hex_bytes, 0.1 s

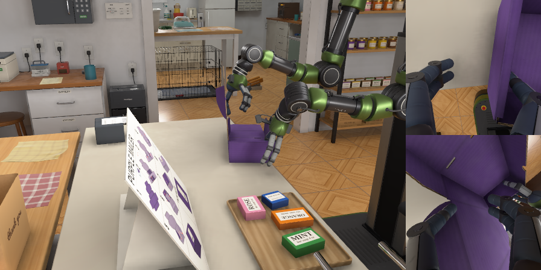R 126 417 1373, -6 78 -63, 76 -38 -53, 52, tips 0 -37 146, 12 32 146, -12 33 146. L 202 507 1114, -36 93 -11, 2 13 99, 82, tips 0 59 142, 12 -40 146, -12 -41 146. Base. Camera 545, 0 36 93, 100 1 0

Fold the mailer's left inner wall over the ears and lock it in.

84B71788385F86C6AC93880080080080080080080080080086E80384B7E28DD88E7548007CE805800800800800800800800800800
